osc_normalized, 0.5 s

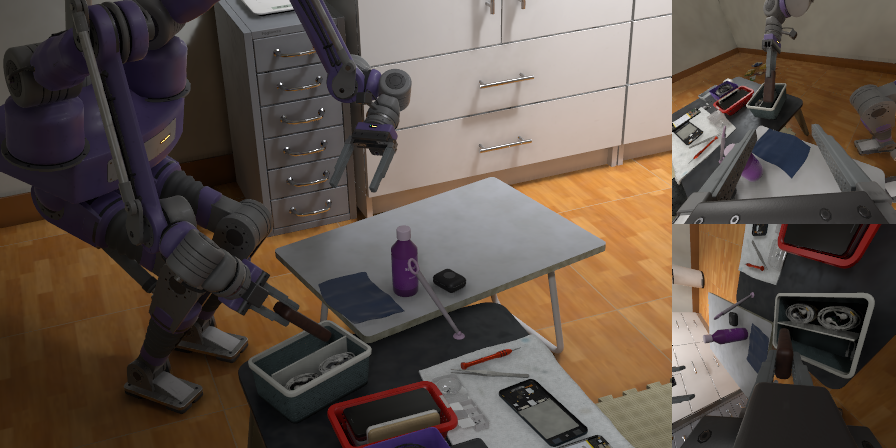R 477 -271 129, 28 60 -75, -31 -68 -66, 21. L 441 79 208, 0 -87 -50, -100 5 -9, 80. Camera 1264 -1478 1095, -43 76 -48, 89 46 -7

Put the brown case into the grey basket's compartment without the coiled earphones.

[0.048, 0.098, -0.321, -0.035, 0.012, -0.005, 0.67, 0.000, 0.000, 0.000, 0.000, 0.000, 0.000, -1.00]
